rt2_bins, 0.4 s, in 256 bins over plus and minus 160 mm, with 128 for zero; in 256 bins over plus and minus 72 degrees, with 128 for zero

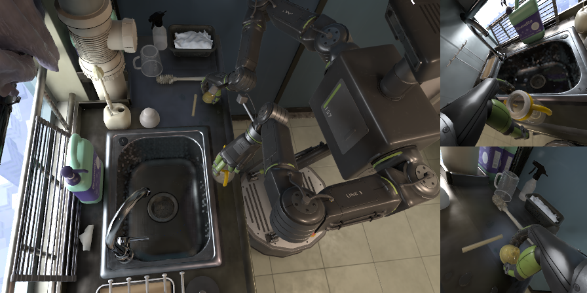R 363 -338 17, 16 4 -99, 32 -95 1, 39, tips 15 19 124, 23 73 125, 6 74 125, -10 40 59, -21 40 54. L 387 -20 120, -1 -2 -100, -92 -39 2, 90, tips 16 5 125, 24 -99 125, 6 -99 126, -10 -40 66, -21 -39 59. Base. Camera 604 323 1015, -20 -40 -89, -96 26 10

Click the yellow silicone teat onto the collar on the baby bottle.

0 129 131 157 128 128 130 193 127 129 128 128 128 128 128 128 128 128 129 127 128 129 127 128 128 156 128 128 128 16 128 128 128 128 128 128 128 128 128 128 128 128 128 128 128 128 128 128
